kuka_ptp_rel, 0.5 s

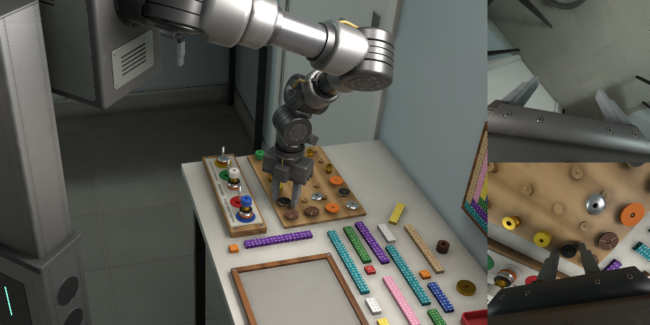R joints 62 45 -114 96 -47 -23 -44, 385 -343 30, 0 0 -100, -1 -100 0, 39. L joints 38 -6 -6 65 -3 -103 11, 633 172 170, 0 0 -100, 0 100 0, 110. Torso joints 889. Camera -801 -832 1010, 73 37 -57, 48 -88 3

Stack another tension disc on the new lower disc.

R: PTP_REL {A1 0.09, A2 0.04, A3 0.02, A4 0.08, A5 -0.11, A6 0.04, A7 0.03}
R: GRIP(0.2)
